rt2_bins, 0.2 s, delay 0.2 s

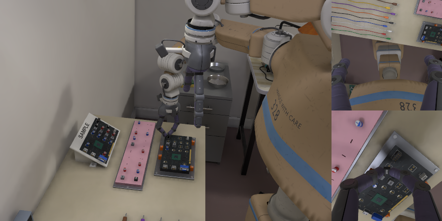R 330 -424 64, 0 0 -100, -93 -38 0, 7, tips 0 -12 146, 0 12 146. L 346 8 470, 0 0 -100, 0 -100 0, 126, tips 0 75 146, 0 -74 147. Base. Camera 493 626 848, -12 -83 -54, -99 11 6

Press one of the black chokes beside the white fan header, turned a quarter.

0 117 125 125 127 128 96 255 128 128 128 128 128 128 128 128 128 128 128 128 0 128 128 128 128 128 128 128 128 128
